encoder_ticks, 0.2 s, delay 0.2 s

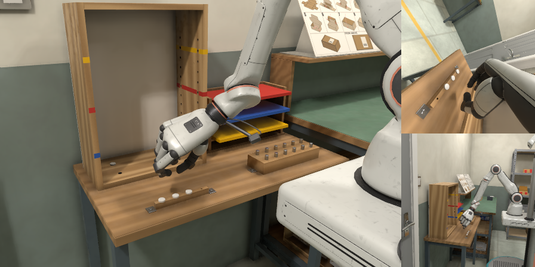R joints -5 34 125 -69 -49 2, 561 197 60, 47 12 -87, -12 99 7, 5, tips 24 47 155, 25 87 157, 9 61 105, -14 57 94, -31 56 84. Torso joints 515. Base. Camera -181 561 480, 80 -49 -35, -52 -85 0
1991,2431,3468,1264,1494,2068,5,24,47,155,25,87,157,9,61,105,-14,57,94,-31,56,84,515,0,0,2048

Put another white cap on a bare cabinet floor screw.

2005,2423,3583,1453,1465,1916,5,24,47,155,25,86,157,9,62,105,-14,57,94,-30,56,84,515,0,0,2048
